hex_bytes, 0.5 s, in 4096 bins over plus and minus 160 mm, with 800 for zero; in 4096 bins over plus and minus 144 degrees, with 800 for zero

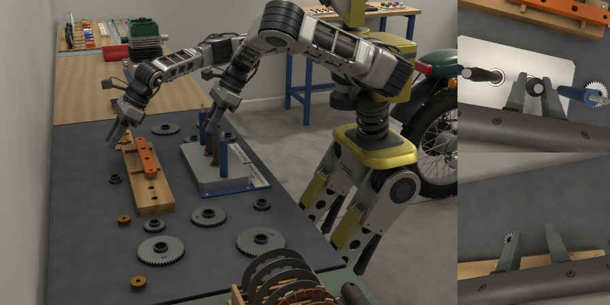R -329 553 1276, -53 82 -21, -36 0 93, 33. L -63 530 1315, -48 87 -14, -29 0 96, 21. Base. Camera 648, -1 42 91, 100 1 0

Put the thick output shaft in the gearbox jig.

800800800800800800B227CC803874800800800AB1800800800
